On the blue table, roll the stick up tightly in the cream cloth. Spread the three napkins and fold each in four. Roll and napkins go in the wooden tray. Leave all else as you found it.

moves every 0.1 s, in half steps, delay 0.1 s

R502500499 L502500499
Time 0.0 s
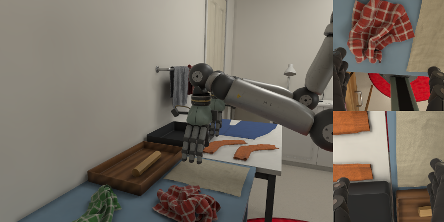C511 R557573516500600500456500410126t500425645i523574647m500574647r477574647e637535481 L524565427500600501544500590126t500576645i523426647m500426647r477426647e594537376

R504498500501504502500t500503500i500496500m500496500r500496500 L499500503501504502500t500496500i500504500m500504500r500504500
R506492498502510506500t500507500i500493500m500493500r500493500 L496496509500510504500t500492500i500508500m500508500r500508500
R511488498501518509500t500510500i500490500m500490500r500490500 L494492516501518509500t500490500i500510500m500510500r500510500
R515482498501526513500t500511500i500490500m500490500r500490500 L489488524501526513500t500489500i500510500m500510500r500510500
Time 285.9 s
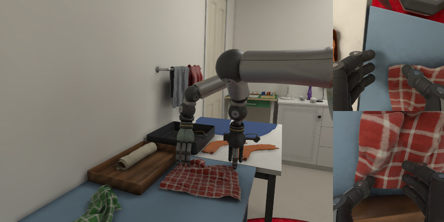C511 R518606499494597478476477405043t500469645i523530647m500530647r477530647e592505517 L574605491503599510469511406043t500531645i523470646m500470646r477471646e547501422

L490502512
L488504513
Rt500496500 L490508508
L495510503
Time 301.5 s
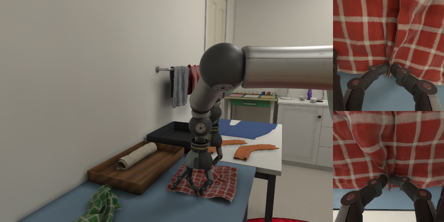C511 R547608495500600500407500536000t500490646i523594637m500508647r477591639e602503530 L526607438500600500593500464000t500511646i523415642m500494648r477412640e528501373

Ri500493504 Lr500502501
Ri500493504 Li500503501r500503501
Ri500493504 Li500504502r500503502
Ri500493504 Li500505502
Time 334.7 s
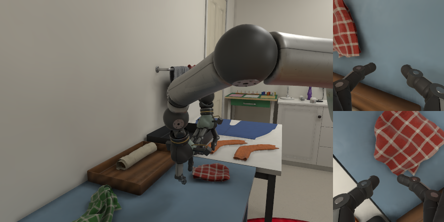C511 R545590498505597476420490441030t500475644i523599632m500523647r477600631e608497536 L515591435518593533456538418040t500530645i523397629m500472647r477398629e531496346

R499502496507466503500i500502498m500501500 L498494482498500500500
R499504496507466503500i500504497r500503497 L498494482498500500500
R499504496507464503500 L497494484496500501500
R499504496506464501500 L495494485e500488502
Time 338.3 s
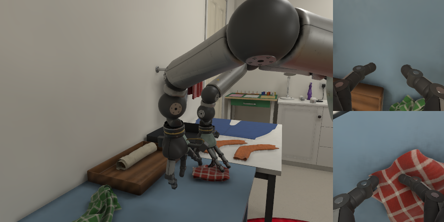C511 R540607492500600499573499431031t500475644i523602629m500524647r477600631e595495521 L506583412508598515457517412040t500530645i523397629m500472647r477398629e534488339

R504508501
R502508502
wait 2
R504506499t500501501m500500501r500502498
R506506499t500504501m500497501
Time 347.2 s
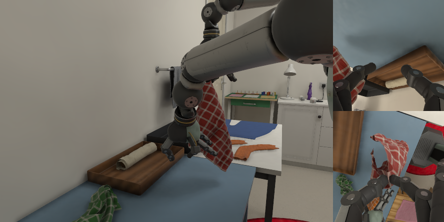C511 R539511473500600500600500497000t500491645i523585643m500508646r477586642e620432488 L509568421498587549402507484040t500530645i523397629m500472647r477398629e544488320

R509496504500464500500e497502505 L508490510512522508500
R507498505500462500500 L506492511514522507500
R507498505500462500500e500502498 L506492511513522505500
R507498503500464500500 L506490511513522505500
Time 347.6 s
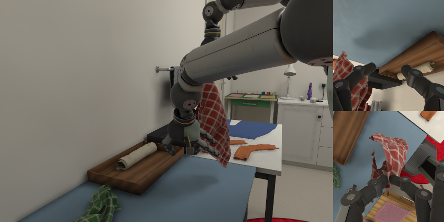C511 R541510474500600500597500525000t500491645i523585643m500508646r477586642e620432489 L511565424503582557400503501040t500530645i523397629m500472647r477398629e545489317

R507500505498464500500 L509492512511522502500
R509502504500462500500e498502502 L509492512510520500500
R509502504500462500500 L507492513510520498500
R507502503500464500500e498502498 L507494513509522496500
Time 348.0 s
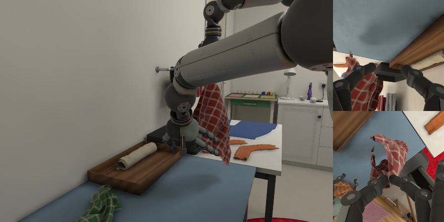C511 R542510474500600500586500552000t500491645i523585643m500508646r477587642e621432490 L512563426512577563402501518040t500530645i523397629m500472647r477398629e544490318

R507500503500464500500 L509494512511522496500
R507502503500462500500e498500498 L511494512511522496500
R507502503500462500500e495504503 L511492512509522496500
R507502505500462500500 L511494512509522496500
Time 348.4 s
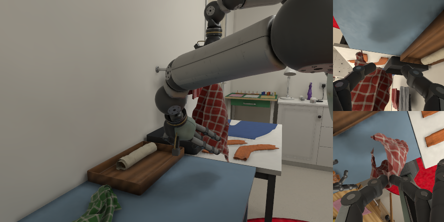C511 R542510475500600500567500574000t500491645i523585643m500508646r477587642e621432491 L514561429526571566406502535040t500530645i523397629m500472647r477398629e542490322

R505500505500464500500 L511496514509520496500
R507500503500464500500e498500498 L511494514509520496500
R506502501500462500500 L511492514509522496500
R507502503498464500500 L511496514509522496500
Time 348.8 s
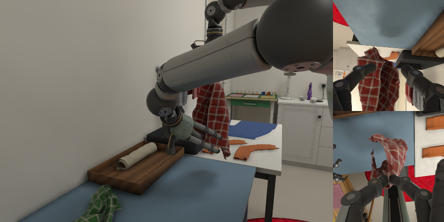C511 R543510475500600500544500590000t500491645i523585643m500508646r477587642e622432491 L516560432539565565413502549040t500530645i523397629m500472647r477398629e539490327

R507502503500464500500e494504501 L514496516509522496500
R507502503500464500500 L513496514509520496500
R505502503500472500500 L508496510507516496500
R504500501500480500500 L508498509505512497500
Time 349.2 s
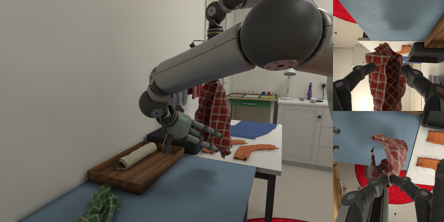C511 R543510476500600500518500598000t500491645i523585643m500508646r477587642e623432492 L518558434551559562422501563040t500530645i523397629m500472647r477398629e536490334

R504500501500490500500 L507498505504506499500
R504502501500496500500
hold
hold
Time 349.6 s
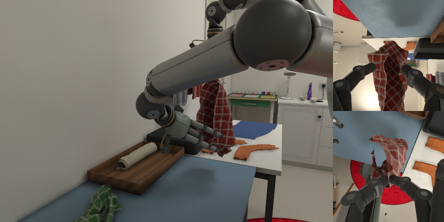C511 R543510476500600500511500599000t500491645i523585643m500508646r477587642e623431492 L519558435554557562425500566040t500530645i523397629m500472647r477398629e536490335

hold
hold
L504502501
L505502503
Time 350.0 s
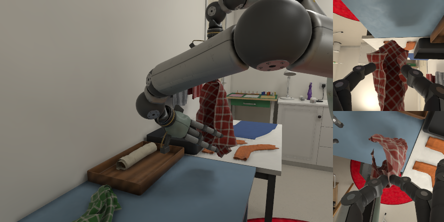C511 R543510476500600500511500599000t500491645i523585643m500508646r477587642e623431492 L519558435554557562425500566040t500530645i523397629m500472647r477398629e536490334

hold
L502500502
hold
hold
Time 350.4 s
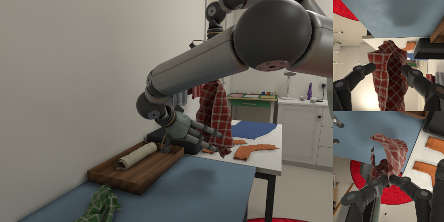C511 R543510476500600500511500599000t500491645i523585643m500508646r477587642e623431492 L519558435554557562425500566040t500530645i523397629m500472647r477398629e536490335

hold
hold
hold
hold
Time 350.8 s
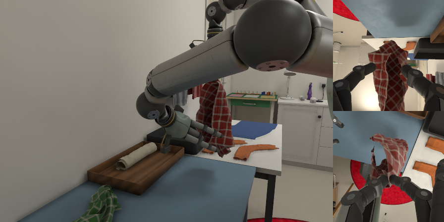C511 R543510476500600500511500599000t500491645i523585643m500508646r477587642e623431492 L519558435554557562425500566040t500530645i523397629m500472647r477398629e536490335

hold
hold
hold
hold
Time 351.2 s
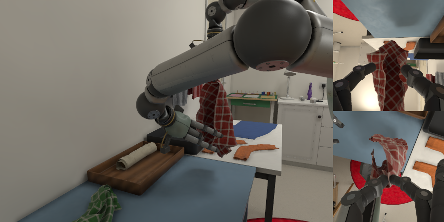C511 R543510476500600500511500599000t500491645i523585643m500508646r477587642e623431492 L519558435554557562425500566040t500530645i523397629m500472647r477398629e536490335

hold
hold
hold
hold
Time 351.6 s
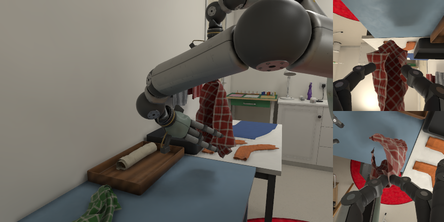C511 R543510476500600500511500599000t500491645i523585643m500508646r477587642e623431492 L519558435554557562425500566040t500530645i523397629m500472647r477398629e536490335

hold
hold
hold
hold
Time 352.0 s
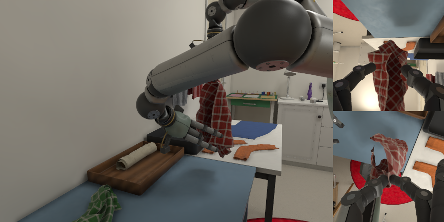C511 R543510476500600500511500599000t500491645i523585643m500508646r477587642e623431492 L519558435554557562425500566040t500530645i523397629m500472647r477398629e536490335

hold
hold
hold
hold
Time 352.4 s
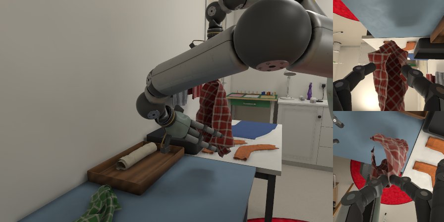C511 R543510476500600500511500599000t500491645i523585643m500508646r477587642e623431492 L519558435554557562425500566040t500530645i523397629m500472647r477398629e536490335

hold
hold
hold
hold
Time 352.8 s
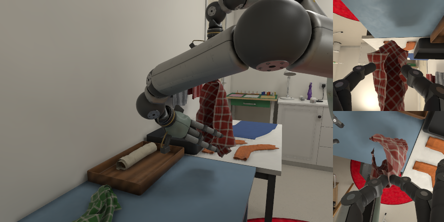C511 R543510476500600500511500599000t500491645i523585643m500508646r477587642e623431492 L519558435554557562425500566040t500530645i523397629m500472647r477398629e536490335

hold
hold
L509508504503502497500t500498500m500502500
L519518510509504492500m500504499r500501501
L526526517514506487500t500494499i500502502m500510498r500502502
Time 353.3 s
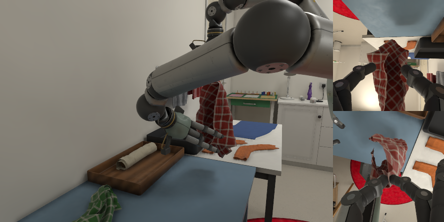C511 R543510476500600500511500599000t500491645i523585643m500508646r477587642e623431492 L520560436556554562426500567038t500529645i523397629m500473647r477398629e535492335

L531532522517506484500t500499500i500500499m500501500r500500501
L532530526519506482500r500499500
L535528529519508482500
L536524533517506484500i500496496
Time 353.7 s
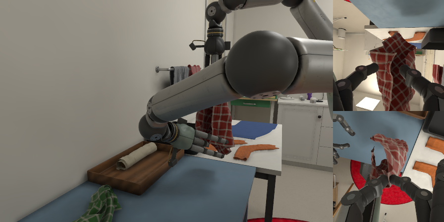C511 R543510476500600500511500599000t500491645i523585643m500508646r477587642e623431492 L527566442566537565430501571034t500527645i523401632m500475646r477397629e533503338

L536522533516504486500i500496496
L531516530512504489500i500496496r500499499
R504500499 L528512527509504492500
L524508526507502492500
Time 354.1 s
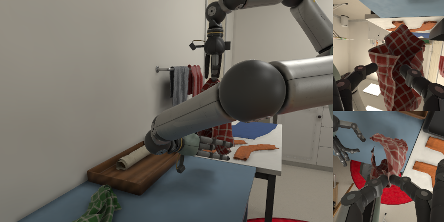C511 R543510476500600500511500599000t500491645i523585643m500508646r477587642e623431491 L534569449572525565433500574035t500527645i523401632m500475646r477399630e532512342

L519506521505502495500
L513504514503502497500i500496496
L510502510
hold
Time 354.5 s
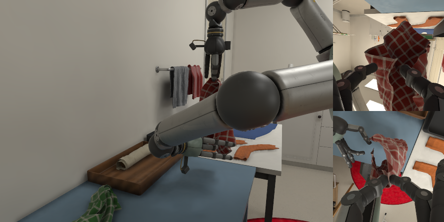C511 R543510476500600500511500599000t500491645i523585643m500508646r477587642e623431491 L536570452573521565433500575035t500528645i523402633m500475646r477399630e532515344

Li500496496
hold
hold
hold
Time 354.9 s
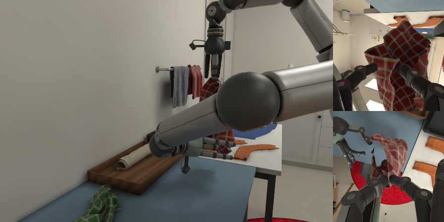C511 R543510476500600500511500599000t500491645i523585643m500508646r477587642e623431491 L537570452573521565433500575035t500528645i523402633m500475646r477399630e532515344

Li500496496
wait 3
L504502507503506497500t500502500i500496496m500497500
L507502513505512493500t500505500m500495500
L510504518505514493500m500495500
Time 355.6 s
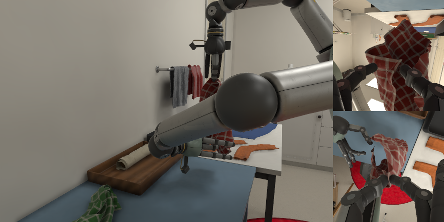C511 R543510475500600500511500599000t500491645i523585642m500508646r477587642e623431491 L537570453576518562437500577039t500529645i523402633m500472647r477399630e531517348

L512504518505514493500
L514504517505514495500i500496496
L514502516503512497500
L516500509502508498500
